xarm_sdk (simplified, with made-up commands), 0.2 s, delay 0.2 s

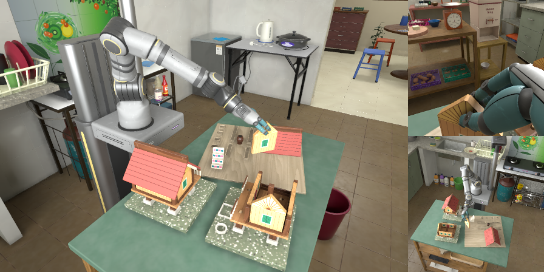R 595 57 232, 46 55 -70, 76 -65 -1, 5, tips 13 31 105, 18 49 106, 3 49 107. Base. Camera 813 -649 641, -46 72 -52, 84 54 -1
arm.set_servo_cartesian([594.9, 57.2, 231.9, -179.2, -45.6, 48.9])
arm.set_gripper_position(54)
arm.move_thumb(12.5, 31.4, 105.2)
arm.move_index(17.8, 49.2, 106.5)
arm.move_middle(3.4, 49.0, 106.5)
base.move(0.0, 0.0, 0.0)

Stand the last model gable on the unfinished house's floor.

arm.set_servo_cartesian([628.7, 16.2, 255.7, -179.3, -45.6, 28.2])
arm.set_gripper_position(0)
arm.move_thumb(12.8, 42.4, 101.8)
arm.move_index(17.6, 43.6, 105.0)
arm.move_middle(4.1, 43.8, 104.0)
base.move(-0.1, -0.2, 0.0)
